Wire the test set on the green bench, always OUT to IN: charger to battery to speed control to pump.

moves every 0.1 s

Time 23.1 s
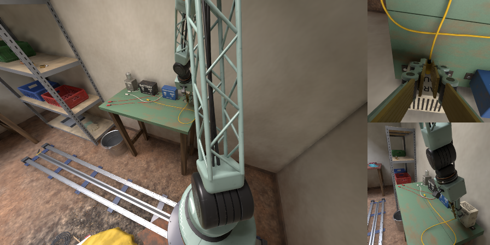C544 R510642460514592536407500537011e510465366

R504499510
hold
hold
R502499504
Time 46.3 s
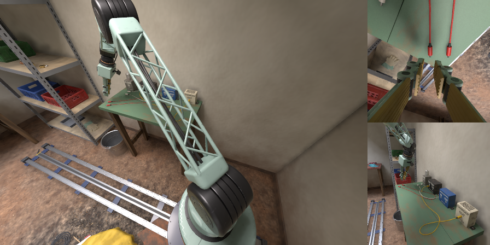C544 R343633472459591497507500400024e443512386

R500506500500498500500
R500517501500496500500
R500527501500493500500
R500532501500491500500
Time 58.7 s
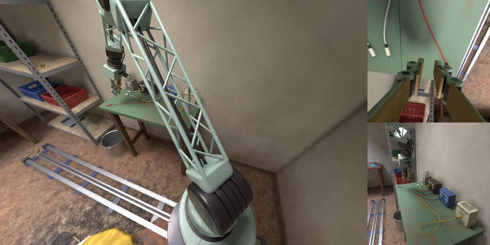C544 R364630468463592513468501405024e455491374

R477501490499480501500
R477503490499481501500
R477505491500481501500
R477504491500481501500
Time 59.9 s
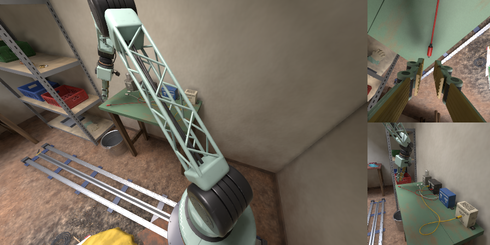C544 R346633460461592491523500403024e444506382

hold
R500502500
R500506500
R500516500
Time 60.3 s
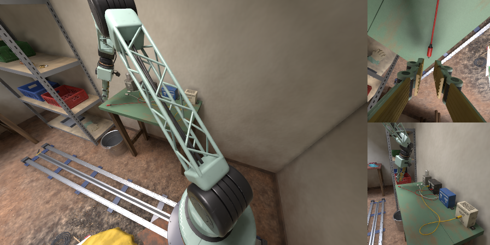C544 R346634460461592491522500403024e444507382

R500526500
R500532500
R500532499500501500500
R500524500
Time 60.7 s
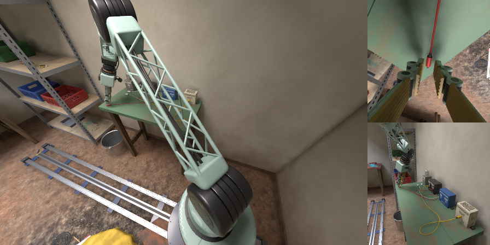C544 R346646460461592491522500402024e442512385

R500516500
R500508500
R500504499
hold
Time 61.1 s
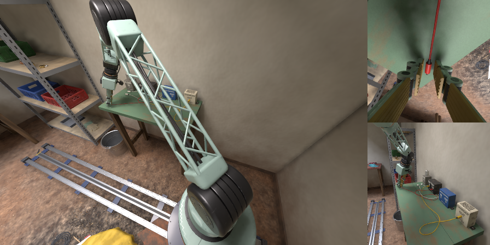C544 R346650460461592491522500402023e441514386

R500501500
hold
hold
R500501500500500500477
hold
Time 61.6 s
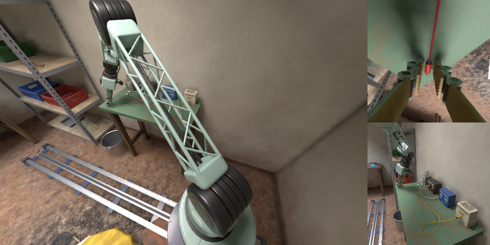C544 R346650460461592491522500402017e441514386

hold
hold
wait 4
R500499500
R500497500
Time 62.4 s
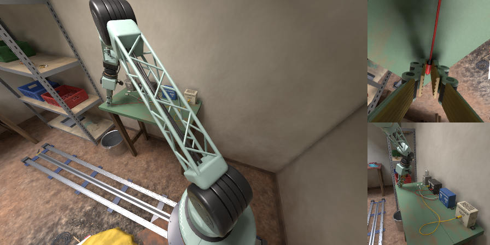C544 R346650460461592491522500402011e441514386

R501490500
R503484500500502500500
R510478501500506500500
R517477501500510500500
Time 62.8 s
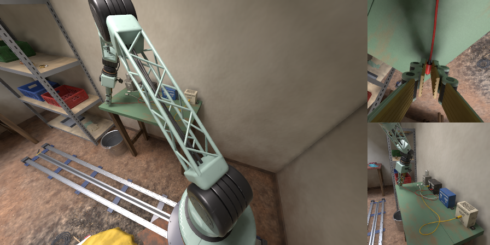C544 R348644460461592493518500402011e444509384

R525477502499514500500
R530481502499517499500
R533484502499519499500
R534485502500519499500
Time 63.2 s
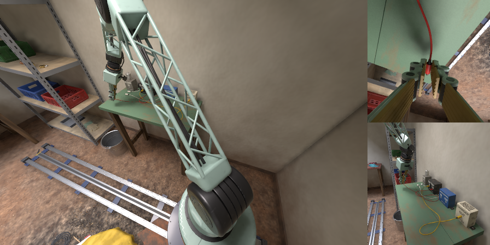C544 R359636461459591502493500400011e453496378

R534489503500519498500
R533492503500519498500
R533495502500520498500
R534495502500520498500
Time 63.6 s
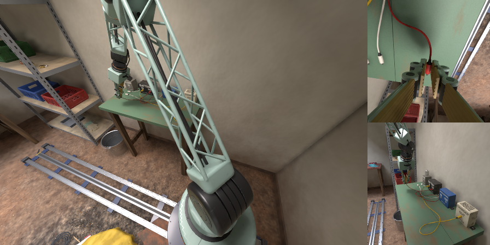C544 R374632462461591514465500406011e461485371

R534496503500520498500
R534497503499519499500
R534498502499519499500
R534499502500520498500
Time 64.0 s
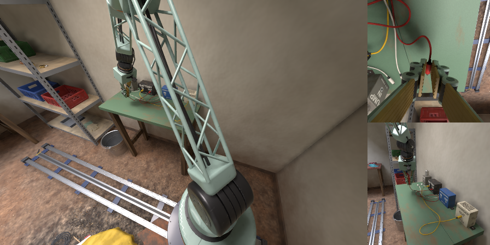C544 R388631463466591524440499420011e467478366

R533500502500520498500
R534500503500520498500
R534500503500520498500
R534501503500520498500
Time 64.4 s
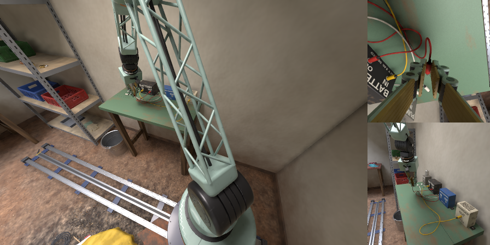C544 R403630464475591533419499441011e471474363

R534503503500520498500
R534502503500520499500
R534502503500520499500
R534504503500520498500
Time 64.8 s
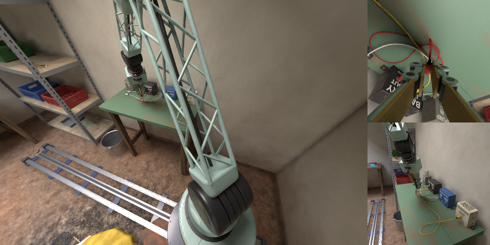C544 R417631465485591538406498466011e474471361

R534505503500520498500
R534505503500521498500
R535505503500521498500
R535506503500520498500
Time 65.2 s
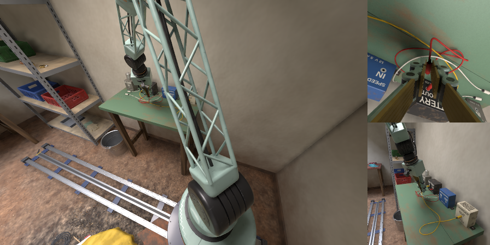C544 R432633465497591541400498496011e476471361

R534507504500520498500
R534507504500520498500
R532508505500519498500
R529509507500516499500
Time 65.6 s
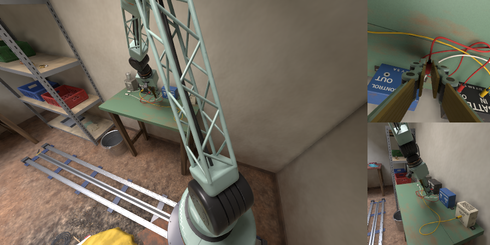C544 R446636467509591540403499524011e477472364

R523511512500511499500
R516511516500506499500
R510509517
R507508515
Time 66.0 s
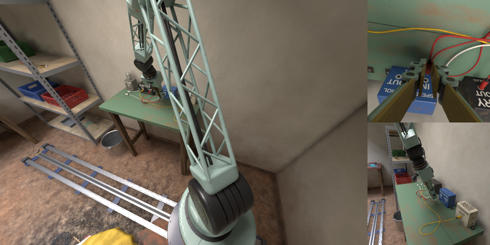C544 R453641473513592537406500534011e478476370

R503504509501500499500
R501501504
hold
R500501500
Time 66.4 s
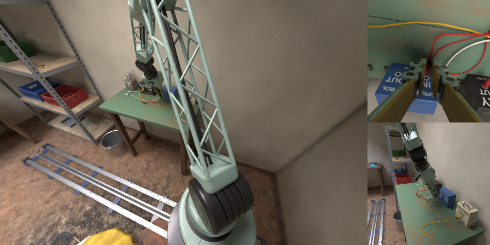C544 R454642475514591538406500534011e478477372

hold
hold
hold
R501500502
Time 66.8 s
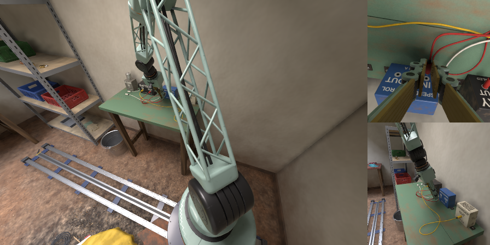C544 R454642475514591538406500534011e478477372

R502500505
R502500506
R502500505
R502500505
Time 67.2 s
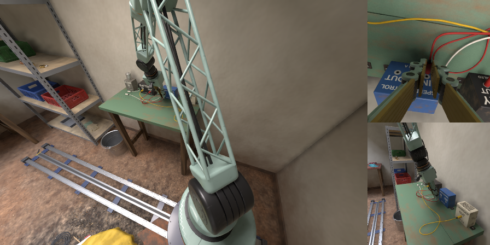C544 R455642477514591538406500534011e478478373

R502500505
R502500505
R502499505
R502499505
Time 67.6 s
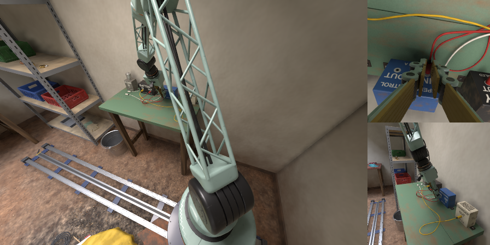C544 R456642479514592538406501534011e479479374

R502499506
R503499507
R503499508
R503499508
